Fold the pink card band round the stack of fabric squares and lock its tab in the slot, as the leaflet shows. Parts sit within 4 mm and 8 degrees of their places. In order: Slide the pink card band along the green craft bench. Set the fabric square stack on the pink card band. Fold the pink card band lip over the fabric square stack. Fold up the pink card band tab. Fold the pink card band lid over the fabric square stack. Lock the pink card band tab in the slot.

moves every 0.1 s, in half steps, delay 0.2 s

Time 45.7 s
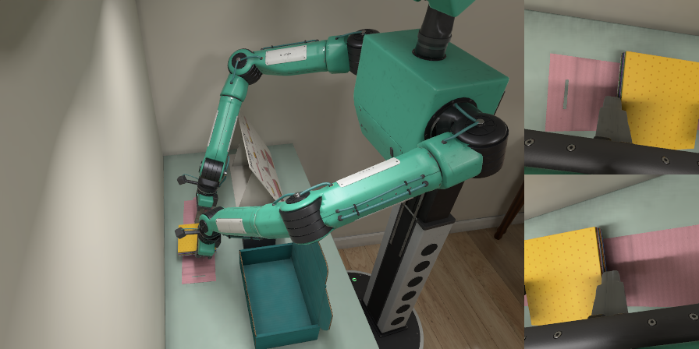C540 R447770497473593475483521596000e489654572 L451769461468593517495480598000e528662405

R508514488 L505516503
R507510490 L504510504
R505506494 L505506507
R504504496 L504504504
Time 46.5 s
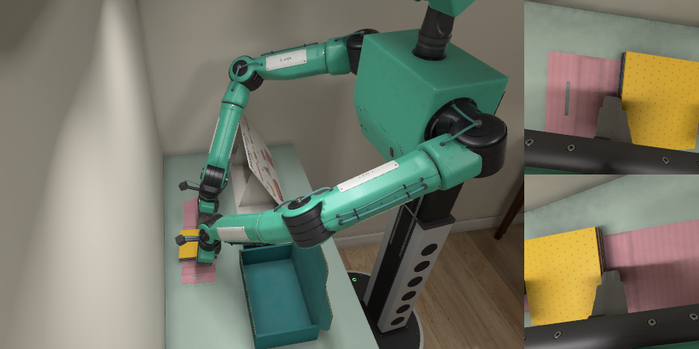C540 R447775497473593474483522596000e490657571 L451774459469593518496480598000e530667405

R498484526e498482513 L504484473
R499486524e499486511 L507486477
R502492514 L505490485
L504494493499498502500
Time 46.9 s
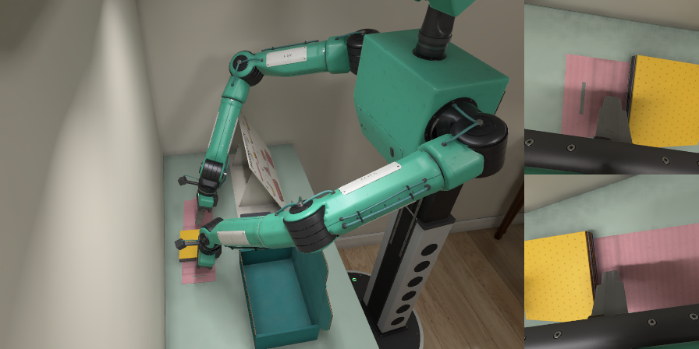C540 R446773503473593474481522596000e490654575 L451772454468593518495479598000e530664400

hold
L504498500500500500500
hold
hold
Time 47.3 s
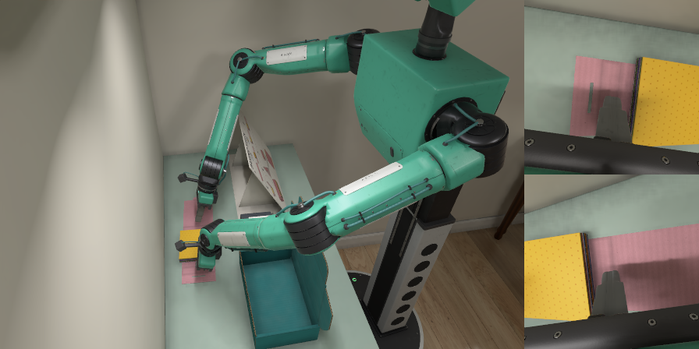C540 R446773504473593474481522596000e490653575 L452771453467593518495479598000e530663399

hold
hold
R504496497 L504496497
R504496496 L504496496
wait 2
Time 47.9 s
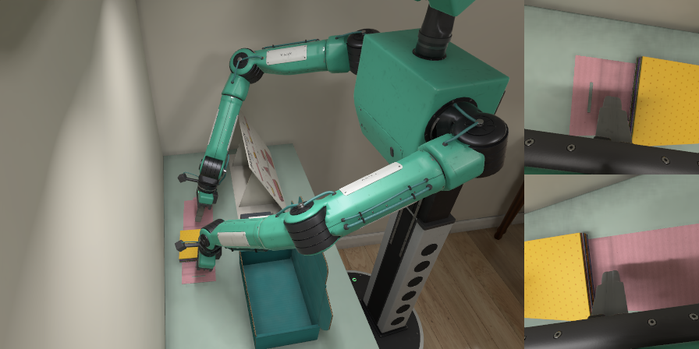C540 R446773504473593474482522596000e490653575 L452771452468593518495479598000e530663399

hold
R502498519504500500540 L508500484496498500540
R497500541509502500540 L514500467490498497540
R493502568515504501540e511506528 L522500446484496496540
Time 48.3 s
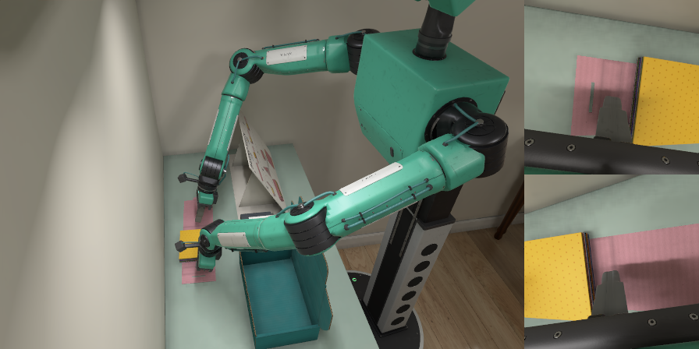C540 R446772504474593474481522596000e490653576 L452771452468593518495480598000e530663398

R491504585520506501540 L529502434480494495540
R490506596522506500528 L530504426478494496500e509496473
R489504593520506501500 L528504427478494496500e512504475
R492508574515504501500 L524510438482494496500
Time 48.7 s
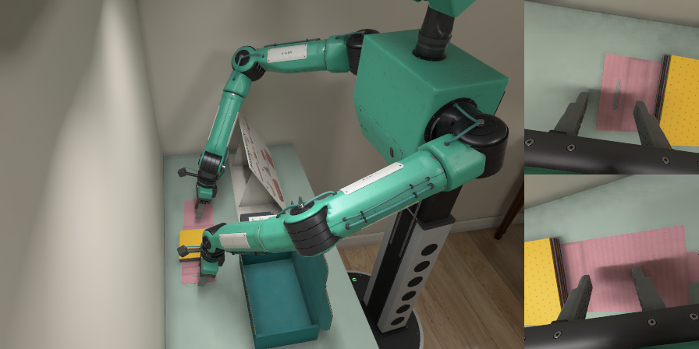C540 R444773519473595486485510598070e492653582 L456772440470595505491492599070e530659393

R495512551512502499500e507514508 L517514457488496496500
R496514530507502499500e509522504 L510516476
R501514512e507524499 L505514489
R502508501 L504510497
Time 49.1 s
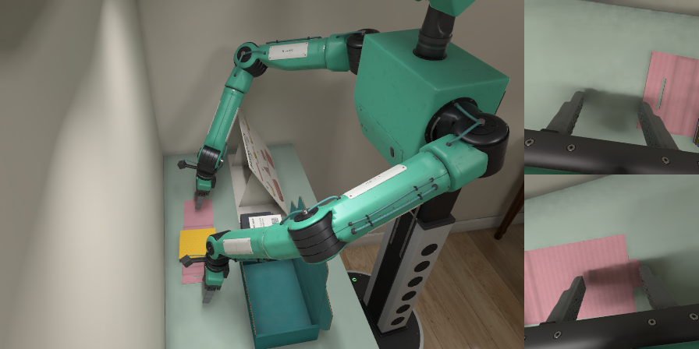C540 R442776534473596497487500599070e494654586 L460775429473596493488503599070e532661390

R504504497 L503506499
R504500497
hold
hold
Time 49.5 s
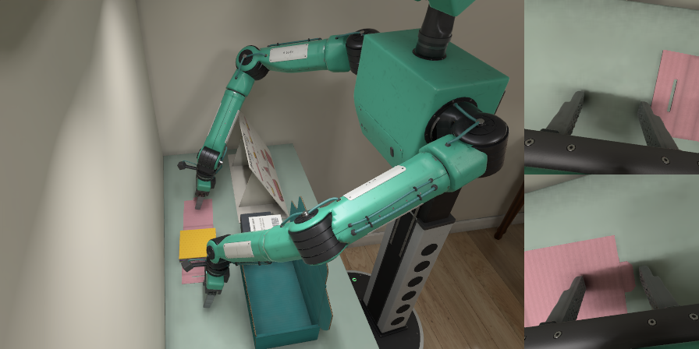C540 R442778534473596497487500599070e495656586 L460777428473596493488503599070e532662391

R504504497 L504502502
R504506497 L502500505
L503500508
L501500512
R503504499502500501500 L502500510
